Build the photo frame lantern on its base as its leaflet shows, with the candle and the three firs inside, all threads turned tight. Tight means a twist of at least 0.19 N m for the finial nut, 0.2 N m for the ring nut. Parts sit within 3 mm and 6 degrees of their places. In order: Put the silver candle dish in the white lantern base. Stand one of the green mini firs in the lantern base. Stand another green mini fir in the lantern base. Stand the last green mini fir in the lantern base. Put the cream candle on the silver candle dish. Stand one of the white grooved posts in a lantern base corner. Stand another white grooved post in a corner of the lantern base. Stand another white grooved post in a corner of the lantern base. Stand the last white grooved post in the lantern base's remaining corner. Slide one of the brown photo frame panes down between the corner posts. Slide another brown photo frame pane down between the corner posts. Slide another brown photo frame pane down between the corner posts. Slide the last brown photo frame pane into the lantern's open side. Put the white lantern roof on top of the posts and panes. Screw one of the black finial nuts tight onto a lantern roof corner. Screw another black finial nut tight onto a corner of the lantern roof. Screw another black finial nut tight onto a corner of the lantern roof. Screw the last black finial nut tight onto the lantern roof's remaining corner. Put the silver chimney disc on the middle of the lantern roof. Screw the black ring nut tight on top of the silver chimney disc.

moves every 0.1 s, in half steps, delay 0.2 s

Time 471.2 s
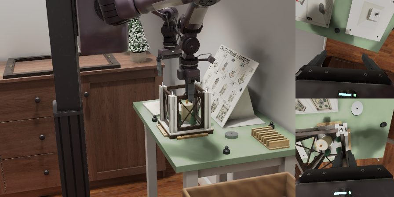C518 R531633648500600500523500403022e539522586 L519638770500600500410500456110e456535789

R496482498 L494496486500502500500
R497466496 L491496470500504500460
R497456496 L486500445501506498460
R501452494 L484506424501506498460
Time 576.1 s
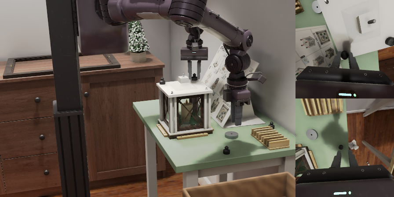C518 R567639599500600501523501403022e521533553 L540622686500600500406500535023e510515743

L497500501500604500500
L497500501500604500500
L499500502500606500500e497472476
L499500502500606500500
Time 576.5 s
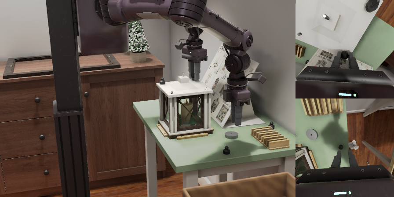C518 R567639598500600501523501403022e521533553 L540622686500600500461500592023e509509739

L499498502500606500500e499490488
L499498502500606500500e503504499
L499498502500606500500e502502496
L497498501498606499500e503504499
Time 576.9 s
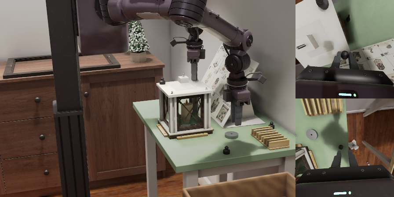C518 R567639598500600501523501403022e521533553 L540622686500600501540500592023e509505736

L497498501500606500500e503502499
L497498501500606500500e501502498
L497498501500604500500e502506501
L497498501500604500500e501502498
